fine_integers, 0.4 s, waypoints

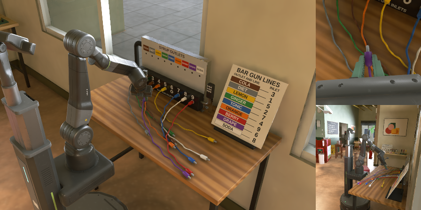R 513 12 92, 42 28 -86, 54 -84 -1, 16. Base. Camera -513 -1095 1061, 59 58 -56, 70 -72 0
51332,1237,9219,-27765,-8129,-7504,1622,0,0,0

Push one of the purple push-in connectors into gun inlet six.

60722,159,9502,-29922,-1789,-8109,3,1,0,0
